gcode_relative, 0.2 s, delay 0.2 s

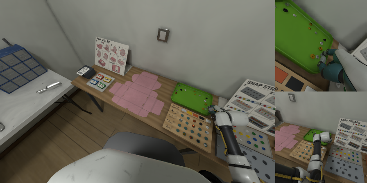R 441 -463 836, 0 1 -100, 96 -29 -1, 0, tips 33 78 95, 29 110 121, 5 40 64, -10 38 59, -22 38 55. Base. Camera 68 10 1498, 58 13 -80, 20 -98 -1

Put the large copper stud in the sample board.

G91 G1 X0.4 Y0.8 Z-4.5
